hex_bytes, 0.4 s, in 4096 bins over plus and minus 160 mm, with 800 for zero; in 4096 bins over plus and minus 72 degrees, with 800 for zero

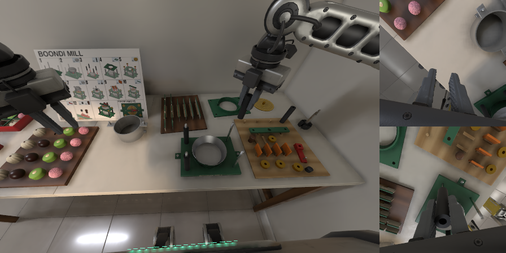R 174 247 308, 0 100 1, 68 0 -74, 19. L -307 234 206, 0 100 0, 79 0 61, 22. Base. Camera 1295, 0 75 66, 100 0 0

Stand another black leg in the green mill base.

7057BD8237FB800807FFC800800800800800800CD2800800800
